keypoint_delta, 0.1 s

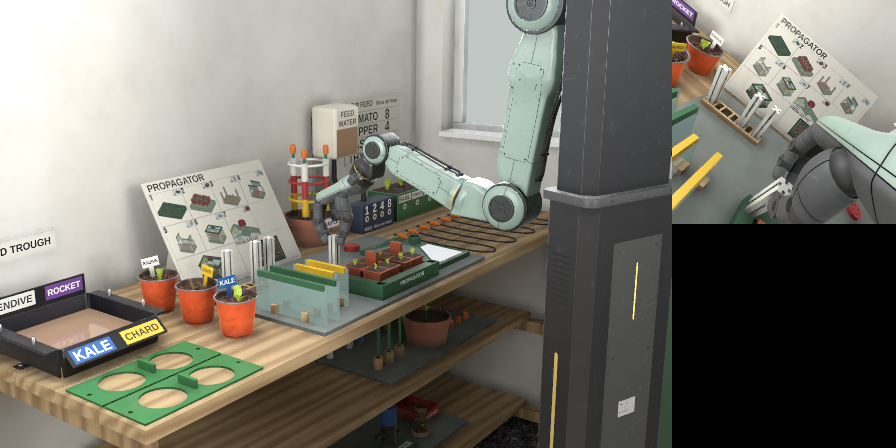R -13 547 2010, -1 100 3, -80 -3 59, 18, tips 19 36 149, 30 74 150, 8 74 150, -14 52 67. Camera 684, 0 25 97, 100 1 0

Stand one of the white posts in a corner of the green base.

R491479500504500497496500503t500496500i500505500m500505500r500500501
